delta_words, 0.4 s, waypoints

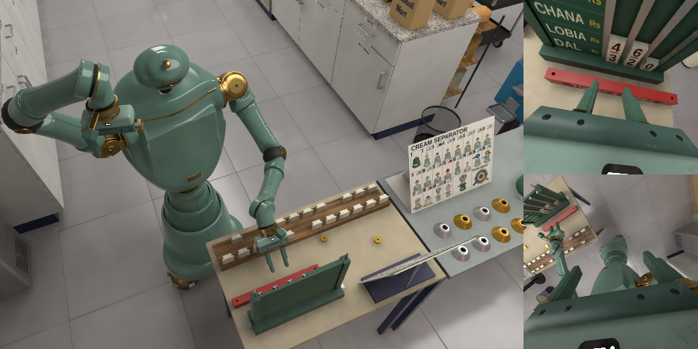R -353 731 640, 2 100 -5, -99 2 -13, 110. L 57 1265 568, 28 70 -66, -92 0 -39, 43. Base. Camera 1364, 0 79 61, 100 0 0

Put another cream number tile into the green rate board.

R right 0 tipaway 0 L right 35 up 1 away 144 tipaway 0 B500500500
